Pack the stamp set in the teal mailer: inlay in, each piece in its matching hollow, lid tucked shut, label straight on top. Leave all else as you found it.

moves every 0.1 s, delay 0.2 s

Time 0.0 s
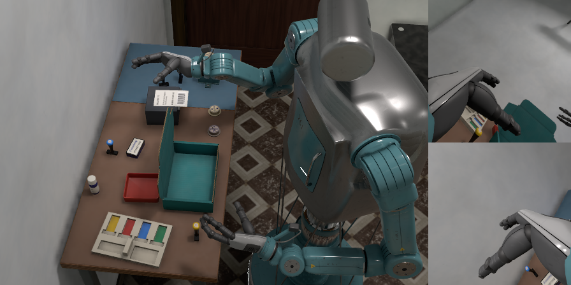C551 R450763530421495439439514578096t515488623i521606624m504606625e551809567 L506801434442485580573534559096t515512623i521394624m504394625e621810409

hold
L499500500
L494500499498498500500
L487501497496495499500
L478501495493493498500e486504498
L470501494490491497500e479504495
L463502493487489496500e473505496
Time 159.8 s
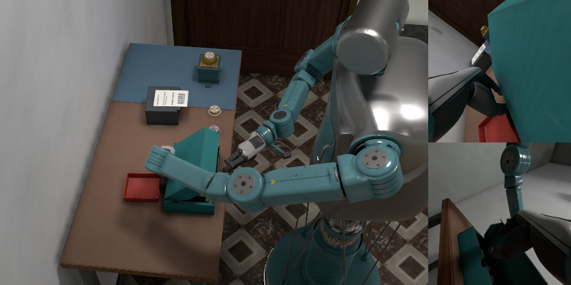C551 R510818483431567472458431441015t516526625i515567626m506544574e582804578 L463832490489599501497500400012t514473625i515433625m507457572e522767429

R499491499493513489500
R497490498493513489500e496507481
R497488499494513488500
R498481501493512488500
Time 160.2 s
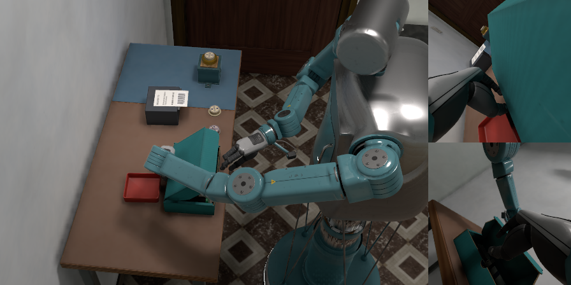C551 R510814482438575476437435458015t516526625i515567626m506544574e582808570 L463832490489599501497500400012t514473625i515433625m507457572e522767429

R499474503492511489500
R497473505492511489500
R493475506492511488500
R486481506492510488500
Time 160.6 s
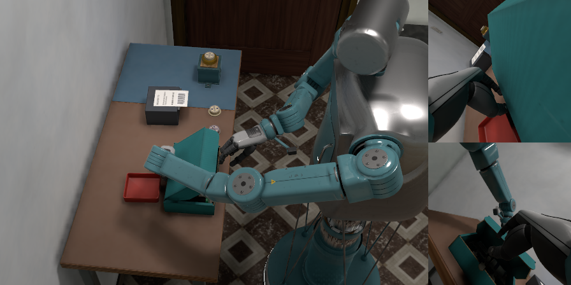C551 R510806483448582477420444477015t516526625i515567626m506544574e579810561 L463832490489599501497500400012t514473625i515433625m507457572e522767429

R479486507492510488500e478495481
R473491507492510489500e471489491
R472497507493509490500e469485500
R476502506495507493500e475486506
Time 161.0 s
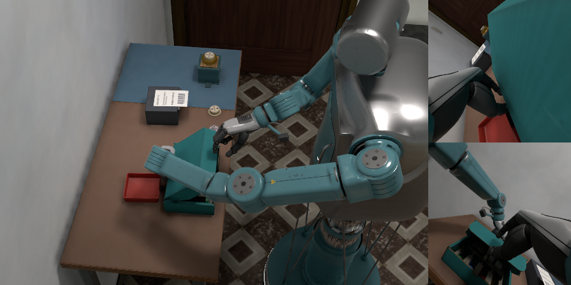C551 R503799486460588474409458496015t516526625i515567626m506544574e570807554 L463832490489599501497500400012t514473625i515433625m507457572e522767429

R482506505497505495500e486491505
R490505503
hold
Lt501501500i500499500m499499502
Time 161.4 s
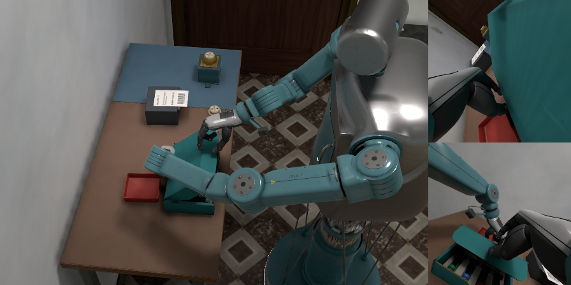C551 R494800488467590472406468507015t516526625i515567626m506544574e563803555 L463832490489599501497500400012t514473625i515433625m507457572e522767429

Lt501502500
hold
hold
hold
R509497498501498502500
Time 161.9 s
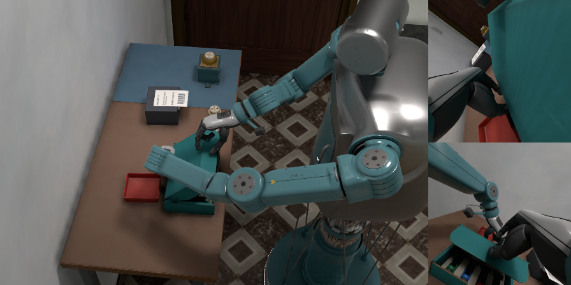C551 R494800488467590472406468507015t516526625i515567626m506544574e563803555 L463832490489599501497500400015t515474624i515432625m506456574e522767429

R519495495503496504500 Lt502501500
R527498493505494507500
R529503492507491510500
R527509492508490512500
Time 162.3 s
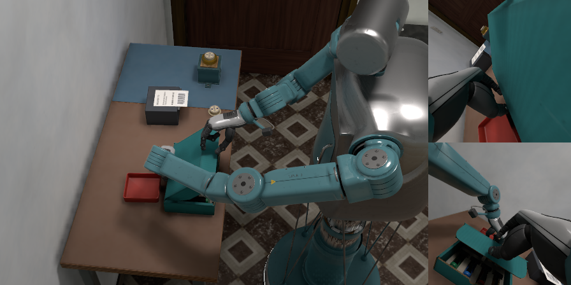C551 R501799486463589473408462501015t516526625i515567626m506544574e566805556 L463832490489599501497500400015t515474624i515432625m506456574e522767429

R522514493508489512500
R514519494509489512500e512499521
R508523494509489512500e509497521
R503525495508489512500e509497520 Lt500500499
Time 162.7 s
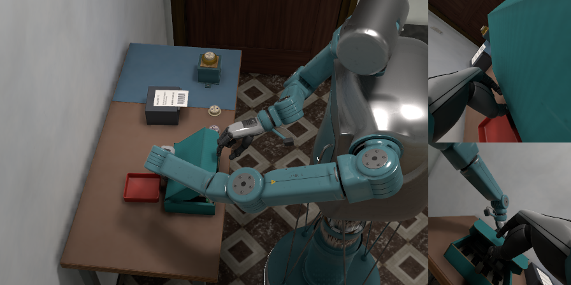C551 R510804484451584478417447481015t516526625i515567626m506544574e572806564 L463832490489599501497500400015t516474624i515432625m506456574e522767429

R501525496507489511500e508497519
R502520499507488511500
R503514501507487511500
R502510501507487512500 Lt500500501
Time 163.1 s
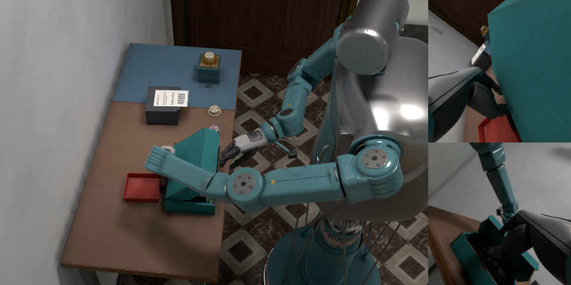C551 R511814482440577478433437462015t516526625i515567626m506544574e575805572 L463832490489599501497500400015t516474624i515432625m506456574e522767429

R501509501507487512500
R500509501507488511500
R499508501508488511500
R498508500509489511500
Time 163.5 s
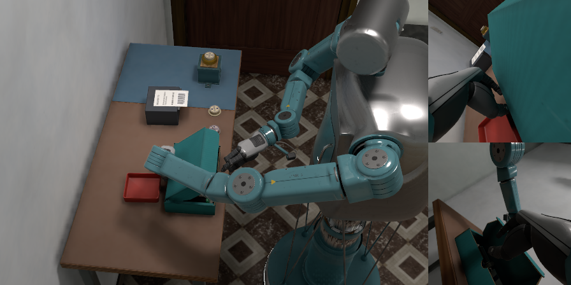C551 R511818482432568473453431444015t516526625i515567626m506544574e576801579 L463832490489599501497500400015t515474624i515432625m506456574e522767429

R496507500509489511500
R494506500510490511500
R493506500511491512500e490492504
R492506498511491512500
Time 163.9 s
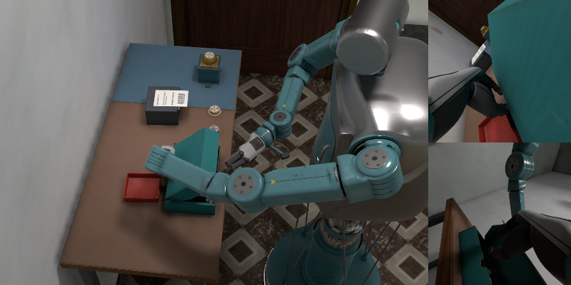C551 R509820482425560471475434429015t516526625i515567626m506544574e575799582 L463832490489599501497500400015t515474624i515432625m506456574e522767429

R490506498510491511500
R488506497510491511500
R486506497511491512500
R482507498512491511500
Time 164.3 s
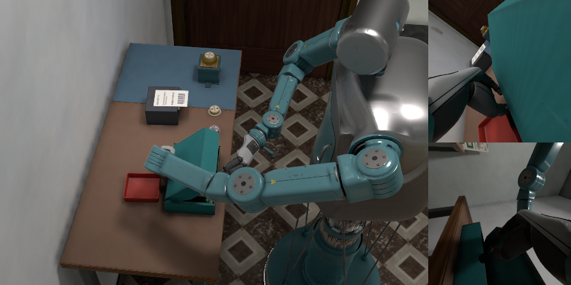C551 R505823481420551469496444417015t516526625i515567626m506544574e571797582 L463832490489599501497500400015t515474624i515432625m506456574e522767429

R479510499513492509500
R476512500513496505500
R474514500512500500500
R477514500509505494500 Lt500499500
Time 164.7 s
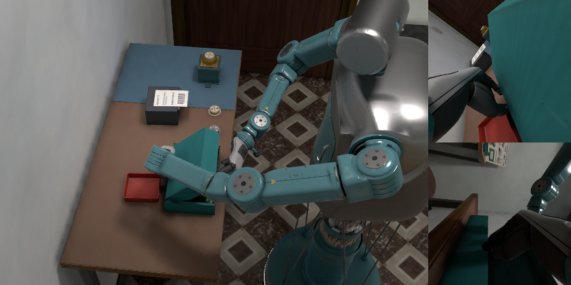C551 R496827480416545469512461409015t516526625i515567626m506544574e563793580 L463832490489599501497500400015t515474624i515432625m506456574e522767429

R483514499507509490500 Lt499499500
R489513499505512487500
R492511498504513487500
R496509497502512488500e481487485
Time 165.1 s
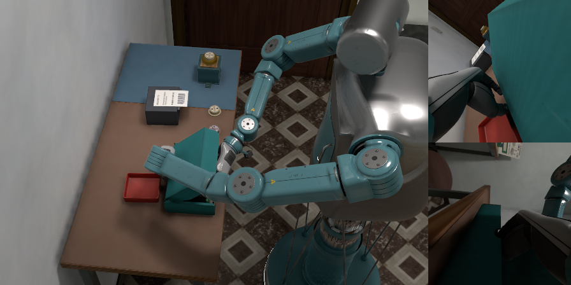C551 R488833481420558484498470405015t516526625i515567626m506544574e549784575 L463832490489599501497500400014t515473624i515432625m506456574e522767429

R498507496501509490500
R499505496501505494500
R499503496t500501500
R500502496
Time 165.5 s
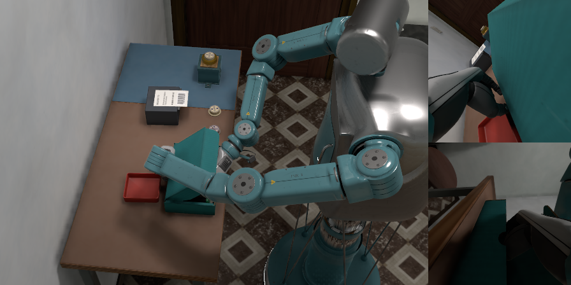C551 R487836480428569496481475405014t515526625i515567626m506544574e544780569 L463832490489599501497500400014t515473624i515432625m506456574e522767429

R500501497
hold
Rt501500499
Rt502500499
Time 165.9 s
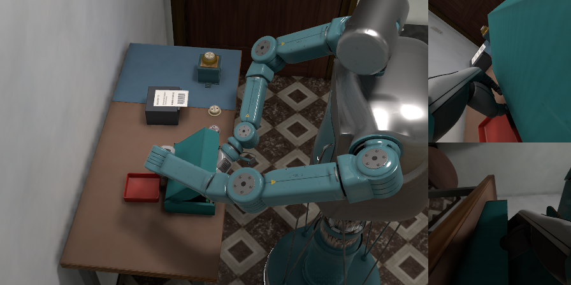C551 R487837479428569496481475405014t514526625i515567626m506544574e543780568 L463832490489599501497500400014t515473624i515432625m506456574e522767429

Rt502501499
hold
Rt502501500
R500500499
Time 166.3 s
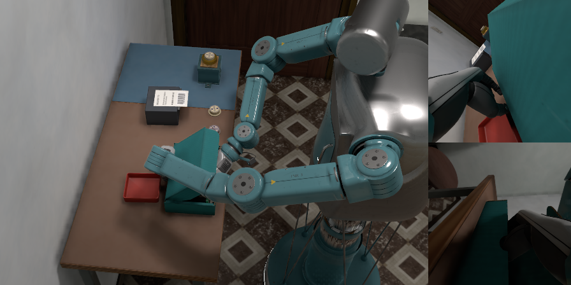C551 R487837479428569496481475405015t515526624i515567626m506544574e543780568 L463832490489599501497500400014t515473624i515432625m506456574e522767429

hold
hold
hold
Rt502502501
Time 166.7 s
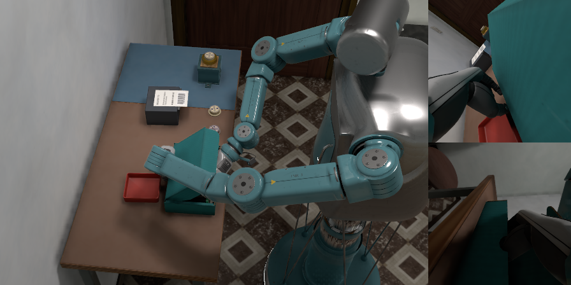C551 R487837478428569496481475405015t515526624i515567626m506544574e543780568 L463832490489599501497500400014t515473624i515432625m506456574e522767429

hold
hold
hold
hold
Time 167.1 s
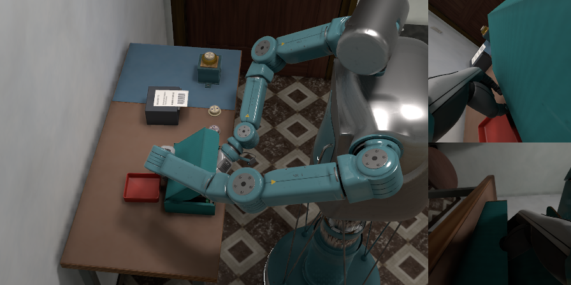C551 R487837478428569496481475405014t515526625i515567626m506544574e543780568 L463832490489599501497500400014t515473624i515432625m506456574e522767429

hold
hold
hold
Rt502501499
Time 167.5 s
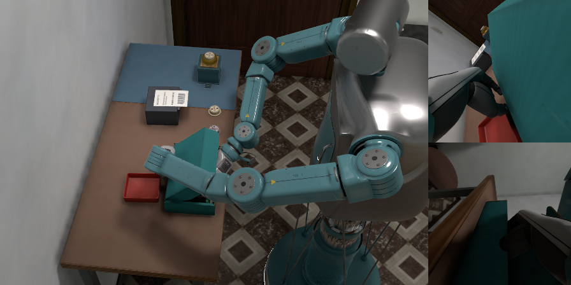C551 R487837478428569496481475405014t515527625i515567626m506544574e543780568 L463832490489599501497500400014t515473624i515432625m506456574e522767429

hold
Rt502500499
hold
hold
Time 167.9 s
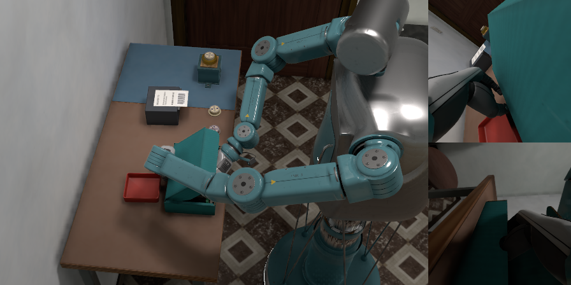C551 R487837478428569496481475405014t515527624i515567626m506544574e543780568 L463832490489599501497500400014t515473624i515432625m506456574e522767429

hold
hold
hold
Rt501500501
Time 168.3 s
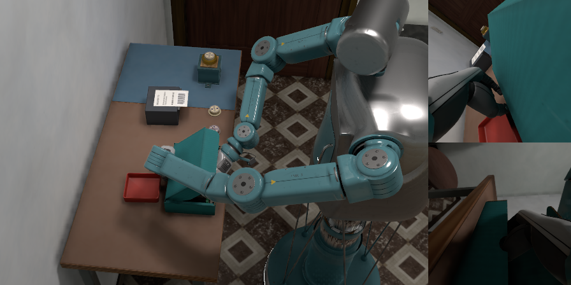C551 R487837478428569496481475405014t515526624i515567626m506544574e543780568 L463832490489599501497500400014t515473624i515432625m506456574e522767429

hold
hold
hold
hold
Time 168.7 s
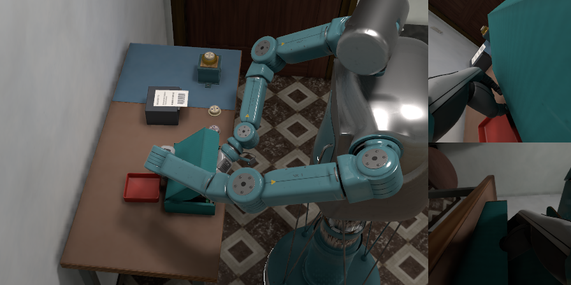C551 R487837478428569496481475405014t515527625i515567626m506544574e543780568 L463832490489599501497500400014t515473624i515432625m506456574e522767429

hold
hold
hold
hold
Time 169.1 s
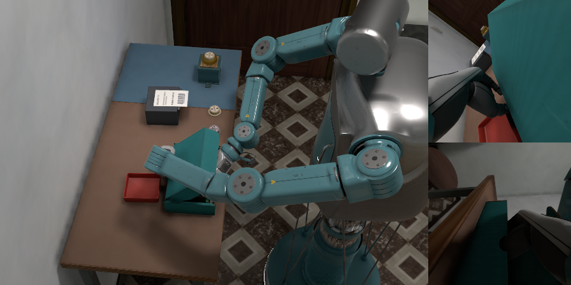C551 R487837478428569496481475405014t515527625i515567626m506544574e543780568 L463832490489599501497500400014t515473624i515432625m506456574e522767429

hold
Rt501499500
hold
hold
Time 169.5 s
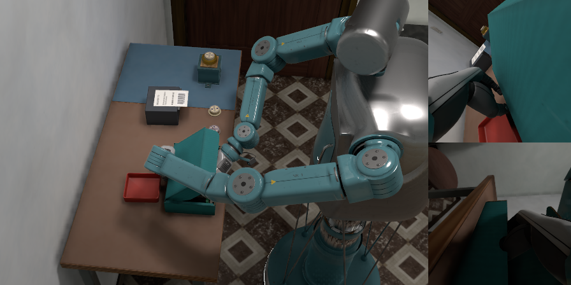C551 R487837478428569496481475405014t515527625i515567626m506544574e543780568 L463832490489599501497500400014t515473624i515432625m506456574e522767429

hold
hold
hold
hold
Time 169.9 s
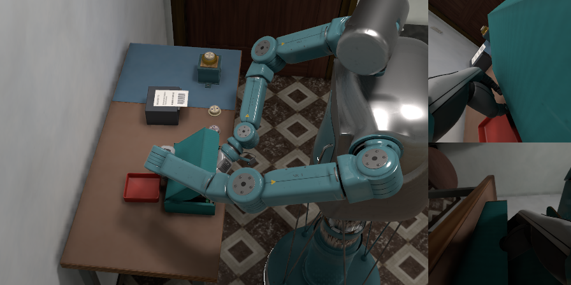C551 R487837478428569496481475405014t515526624i515567626m506544574e543780568 L463832490489599501497500400014t515473624i515432625m506456574e522767429

hold
hold
hold
Rt501499500
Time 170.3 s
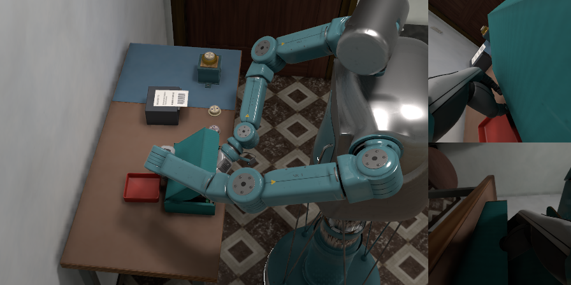C551 R487837478428569496481475405014t515526624i515567626m506544574e543780568 L463832490489599501497500400014t515473624i515432625m506456574e522767429

hold
hold
hold
hold
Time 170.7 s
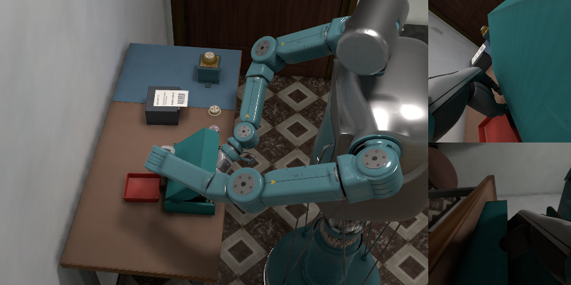C551 R487837478428569496481475405014t515526624i515567626m506544574e543780568 L463832490489599501497500400014t515473624i515432625m506456574e522767429

hold
hold
hold
hold
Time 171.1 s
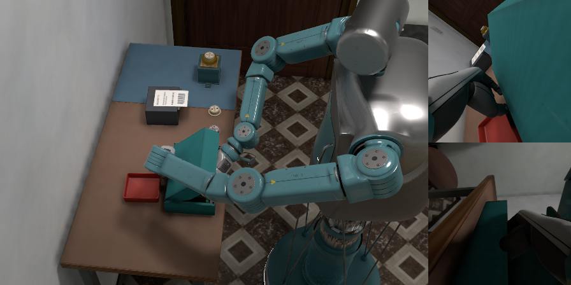C551 R487837478428569496481475405014t515526624i515567626m506544574e543780568 L463832490489599501497500400014t515473624i515432625m506456574e522767429

hold
hold
hold
hold
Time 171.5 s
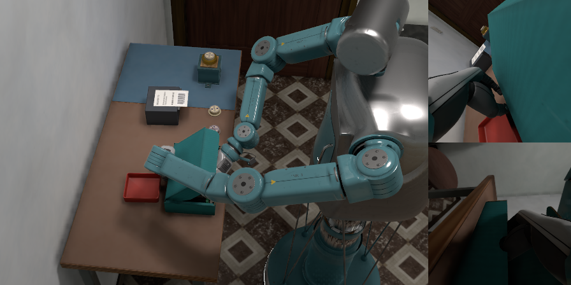C551 R487837478428569496481475405014t515526624i515567626m506544574e543780568 L463832490489599501497500400014t515473624i515432625m506456574e522767429

hold
hold
hold
hold
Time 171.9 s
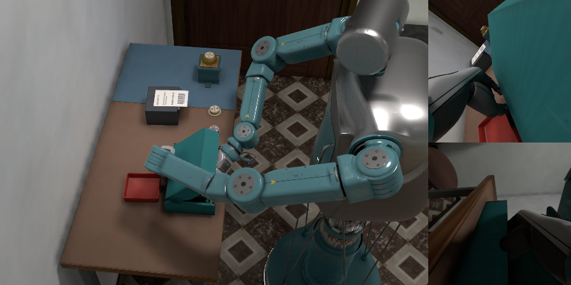C551 R487837478428569496481475405014t515526624i515567626m506544574e543780568 L463832490489599501497500400014t515473624i515432625m506456574e522767429

hold
hold
hold
Rt500499501
